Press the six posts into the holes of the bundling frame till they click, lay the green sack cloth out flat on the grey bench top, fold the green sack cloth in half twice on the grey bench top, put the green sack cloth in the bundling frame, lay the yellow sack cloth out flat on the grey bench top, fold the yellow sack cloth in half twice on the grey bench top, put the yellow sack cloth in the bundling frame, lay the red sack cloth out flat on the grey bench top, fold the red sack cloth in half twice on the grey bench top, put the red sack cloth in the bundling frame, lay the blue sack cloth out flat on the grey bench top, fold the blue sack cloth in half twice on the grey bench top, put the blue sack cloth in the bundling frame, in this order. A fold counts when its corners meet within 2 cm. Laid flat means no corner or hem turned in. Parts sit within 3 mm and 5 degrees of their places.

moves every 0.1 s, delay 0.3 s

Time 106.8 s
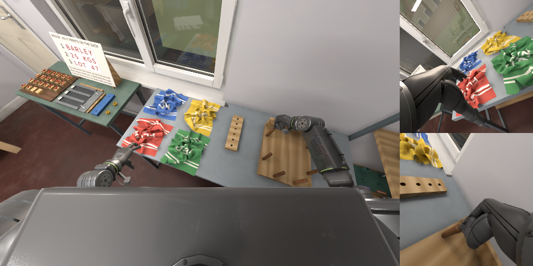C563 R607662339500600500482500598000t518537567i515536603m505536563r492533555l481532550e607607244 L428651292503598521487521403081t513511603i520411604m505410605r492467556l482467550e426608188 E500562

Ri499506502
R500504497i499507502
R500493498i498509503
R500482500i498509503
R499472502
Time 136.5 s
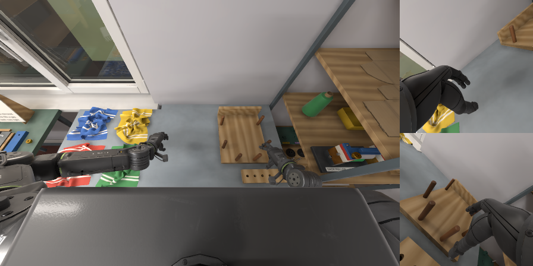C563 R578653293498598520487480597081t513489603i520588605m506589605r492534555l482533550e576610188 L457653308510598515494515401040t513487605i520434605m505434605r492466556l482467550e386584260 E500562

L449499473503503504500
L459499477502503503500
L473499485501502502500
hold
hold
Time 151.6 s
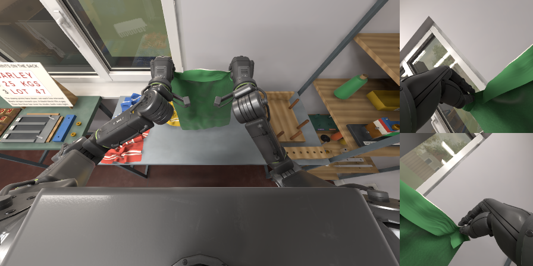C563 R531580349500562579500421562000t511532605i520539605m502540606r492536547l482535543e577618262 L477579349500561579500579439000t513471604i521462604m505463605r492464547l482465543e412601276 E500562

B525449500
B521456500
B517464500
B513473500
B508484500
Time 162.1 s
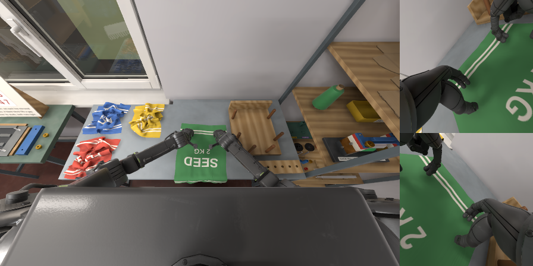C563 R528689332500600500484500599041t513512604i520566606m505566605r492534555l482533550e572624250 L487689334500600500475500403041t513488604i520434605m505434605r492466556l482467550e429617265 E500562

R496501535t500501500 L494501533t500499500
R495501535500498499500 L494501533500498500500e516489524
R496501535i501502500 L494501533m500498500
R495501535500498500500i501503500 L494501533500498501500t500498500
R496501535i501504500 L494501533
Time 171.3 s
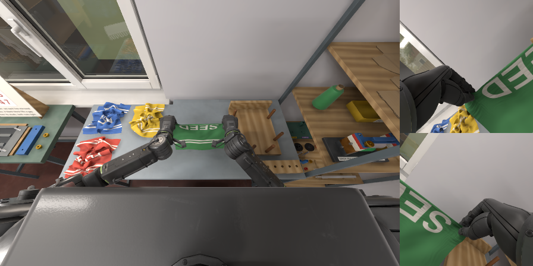C563 R532638330499583556500444583000t512529605i519540605m506540606r491536547l482536542e583622227 L470638330500583555500555417000t513470605i521461605m506461605r492464547l482465542e404611246 E500562

R500497432507501500500 L499497431507500500500e496496439
R499500431506500500500 L498500431506499500500e497492439
R499501430505500500500 L498501431505499501500e498488439
R499502430505500500500 L498502431505500501500e499483441
R499502431505500500500 L499502431505500501500e501479438
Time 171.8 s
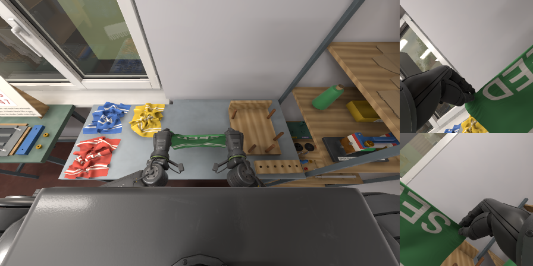C563 R532631306500573569500431573000t512529605i519540605m506540605r491536547l482535542e585614202 L470631306501573569501569427000t513470605i522461605m506461605r492464547l482465542e400609226 E500562

R499502431505500500500 L499502430505500500500e503474440
R499504432506500500500 L499504431505500500500e505472444
R500510436 L499510435505500500500e506475455
R500526448501500500500 L499527447501500500500e509485468
R500543463496500500500 L500543463496500500500e515495476
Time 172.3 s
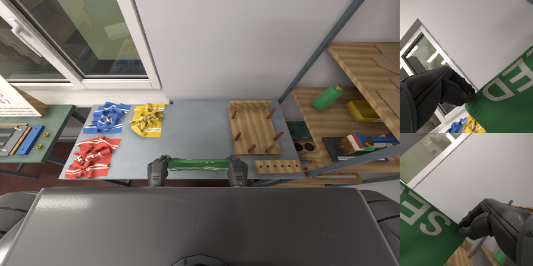C563 R532631280500568573500427568000t512529605i519540605m506540605r491536547l482535542e591602188 L469632280500568573501573432000t513470605i521461605m506461605r492464547l482465542e400602206 E500562

R500557482493500500500 L500557482492500501500e519507487
R500562498490500500500 L500562498490500501500e519515496
R501560515488500500500 L499561514488500501500
R501554528485500499500 L499554528485500500500
R501544541481500499500 L499544542481499500500
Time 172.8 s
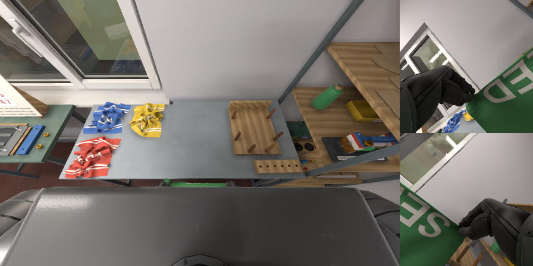C563 R531646260499569573500427569000t512529605i519540605m506540605r491536547l482535542e592598186 L469646260500569572500572431000t513470605i521461605m506461605r492464547l482465542e406599193 E500562

R501535551477500499500 L500535551478499500500
R501529559476500500500e479525519 L500530559476500500500
R501526563476500501500e481529531 L500526563476501499500e511525533
R501523565477500501500e488532547 L501524565476501499500e508527546
R501522566477499501500e496532561 L502522566476501499500i495509496e507527557
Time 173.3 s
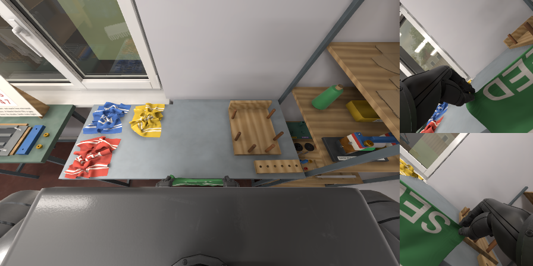C563 R531667274501584554500446584000t512529605i519540605m506540605r491536547l482536542e584608191 L469667273499584554501554416000t513470605i522461605m506461605r492464547l482465542e413608199 E500562

R502520567479499500500e500528570 L503521567478501500500e508524564
R503519567481499500500 L504519568481501500500e510521567
R505516568483499500500 L505516568483501500500e513516570
R506515568483499500500 L505515568484501500500e516511571
R506514567484499500500 L505514567484501500500e519506571
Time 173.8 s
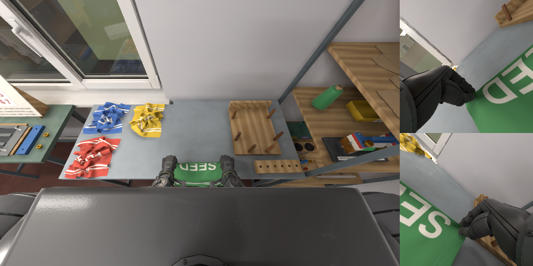C563 R532678299500597525501475597000t512529605i519540605m506540605r491536547l482536542e581621215 L470679299500597524501524403000t513469605i522461605m506461605r492464547l482465542e417619221 E500562

R506515563486499500500 L505515562486501500500e522501567
R504515552490500500500 L503515552490500500500
R503513538495500500500 L502513538
R501508520 L500508521
R501503508 L500503508
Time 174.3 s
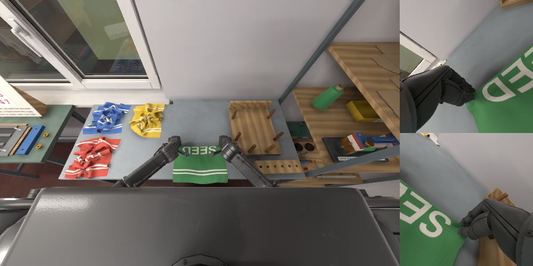C563 R534686326500600503500497600000t512529605i519540605m506540606r491536547l482536542e577624244 L472686325500600502501502400000t513469605i522461605m506461605r492464547l482465542e425622248 E500562

hold
hold
hold
hold
R500499501t502518494i499495498m499494497r500500501l500499501 L500499501t501483494i497505498m498504497r500500501l500500501
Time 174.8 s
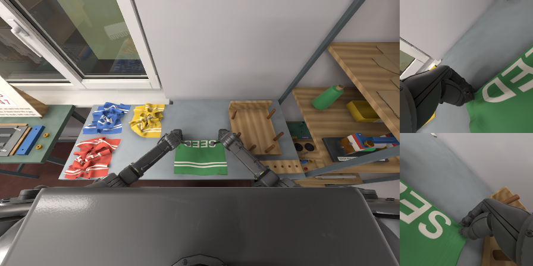C563 R534689333500600500500500600000t512529605i519540605m506540606r491536547l482536542e575623249 L472689333500600499501499400000t513469605i522461605m506461605r492464547l482465542e428622253 E500562

R500499502t501502498i502509501m500509500r500499504l501498502 L500499502t500499498i499493501m499490500r500500503
R500498503t501486499i502524501m501523500r500498506l501497505 L499498503t499516500i500478502m501475501r500502507l500501504
R501498503t500481500i502525501m499522500r500498506l501498506 L500498503t499521500i499475501m500473501r500501505l501502506
R500498503t500481501i500520499m499517500 L500498503t500520500i498477498m500481499
R500498503t500490500i499511498m498510499r500499502 L500498503t500510500i498487498r500500502
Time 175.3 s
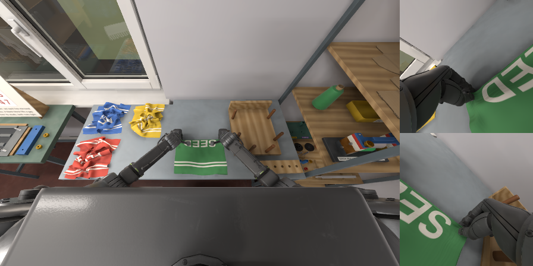C563 R534688334500600500500500600002t513530604i519543606m507545605r491535549l482534544e574623250 L472689333500600499501499400000t513469604i521458606m505456605r492464549l482465543e428622253 E500562

R500498503r500500502 L500498503m499497499
R500496503m500503500l500500501 L500496503r500500502l500500501
R500486503 L500485503r500500501l500500501
R499474501 L502474502
R494467494500498500500 L508467501500503500500r500501501
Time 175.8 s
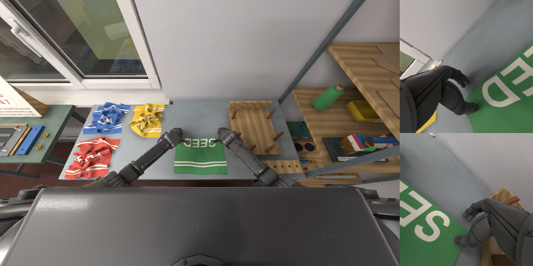C563 R534688335500600500500500600046t513510605i520569605m505568605r491534555l482532549e574623251 L472688335500600500501500400046t512490605i520432605m505432605r492466554l482467549e428621254 E500562

R490467486500494500500i500499500 L514467499500506500500
R489477484500488500500 L515476498500512500500
R490488484500482500500 L513486497500518500500
R490496483500478500500 L510495497500522500500
R488500480500476501500 L509498497500524499500
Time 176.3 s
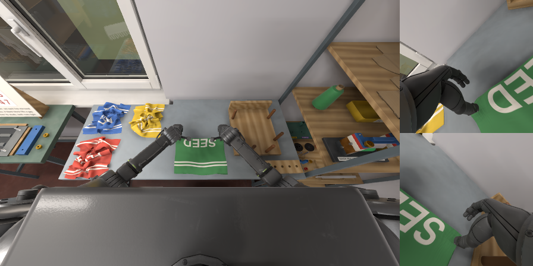C563 R532677334500600500496500600047t513510605i520569605m506569605r491534556l482532550e578622249 L475678336500600500497500400047t512490605i520431605m505431605r492466556l482467550e426620255 E500562

R485501476500476501500 L511500497500525499500
R484501474500476501500 L513500496500525499500e487487517
R484501473500476500500 L514500496501524500500e489487519
R484501473500476500500 L515501495500524500500e492487520
R484501473499475500500 L516501495500524500500
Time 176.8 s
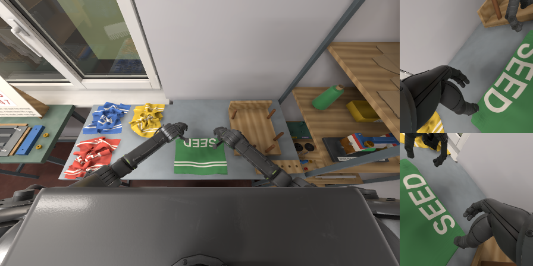C563 R527676326500600500465500594046t513510605i520568605m506569605r491534556l482532550e586619249 L480676335500600500465500406047t512490605i519431605m505431605r492467556l482467550e420616260 E500562

R484501473499475501500 L516501495500525499500
R484501473499475501500 L517501495500525499500
R483501473500476501500 L516501495500524499500
R483501473500476500500 L516500495500524500500
R483501473500476500500 L516500495500524500500
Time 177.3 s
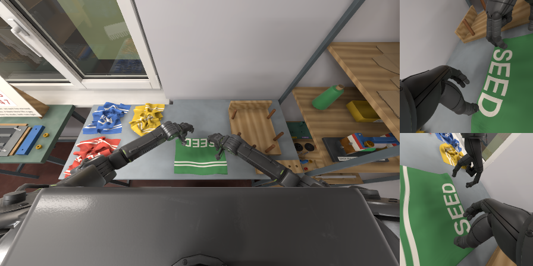C563 R520676315500600500435500576046t513510605i520568605m506569605r491534556l482532550e592616251 L486676333500600500435500424047t512490605i519431605m505431605r492467556l482467550e418611268 E500562

R484501473500476500500 L517500495500524500500
R484501473499476500500 L517501496500524500500
R484501473499476500500 L515500496500524500500
R484501474499476501500 L513500496500525500500
R485501476500475501500 L512500496500525499500
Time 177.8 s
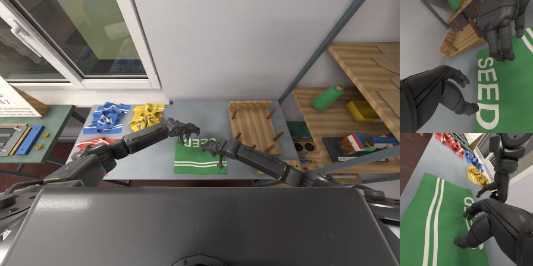C563 R513677304500600501413500549046t513510605i520568605m506569605r491534556l482532550e595613255 L493677331500600501413500451047t512490605i519431605m505431605r492467556l482467550e420606277 E500562

R487501479500476501500 L511501497500524499500
R488502482500477500500 L512502497500523500500
R489505483500479500500 L512506496500521500500
R490517483500485500500 L513517496500514500500
R491529484 L512528496
